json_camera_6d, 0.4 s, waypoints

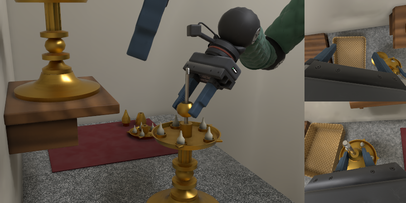R 70 13 708, -55 82 -17, -57 -23 79, 40. L -13 -64 408, -34 93 13, -2 -15 99, 110. Base. Camera 1205, 0 -96 -27
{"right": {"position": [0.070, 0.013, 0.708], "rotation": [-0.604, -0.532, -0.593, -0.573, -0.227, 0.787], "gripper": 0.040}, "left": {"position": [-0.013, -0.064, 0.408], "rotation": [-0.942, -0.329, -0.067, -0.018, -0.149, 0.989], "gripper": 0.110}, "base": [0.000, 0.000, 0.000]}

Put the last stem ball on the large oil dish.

{"right": {"position": [0.071, 0.028, 0.711], "rotation": [-0.603, -0.533, -0.593, -0.573, -0.228, 0.787], "gripper": 0.001}, "left": {"position": [-0.013, -0.064, 0.408], "rotation": [-0.942, -0.330, -0.066, -0.018, -0.148, 0.989], "gripper": 0.110}, "base": [0.000, 0.000, 0.000]}
